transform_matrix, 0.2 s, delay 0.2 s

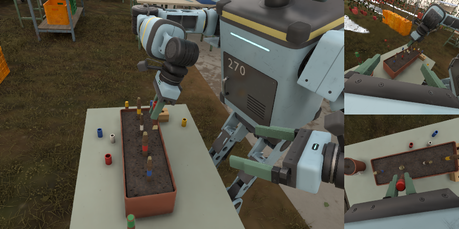R 455 -9 298, 31 -9 -95, -25 -97 1, 17. L 397 305 419, 36 -87 -35, -92 -38 1, 110. Base. Camera 701 493 706, -43 -69 -59, -88 47 9
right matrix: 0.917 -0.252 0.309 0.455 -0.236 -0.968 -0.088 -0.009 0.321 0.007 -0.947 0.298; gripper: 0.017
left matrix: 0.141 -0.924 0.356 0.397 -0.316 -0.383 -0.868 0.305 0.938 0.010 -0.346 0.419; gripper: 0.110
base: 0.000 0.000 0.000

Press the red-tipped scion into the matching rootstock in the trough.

right matrix: 0.917 -0.250 0.310 0.460 -0.235 -0.968 -0.086 -0.011 0.322 0.006 -0.947 0.296; gripper: 0.007
left matrix: 0.142 -0.924 0.356 0.397 -0.315 -0.383 -0.868 0.305 0.938 0.011 -0.345 0.419
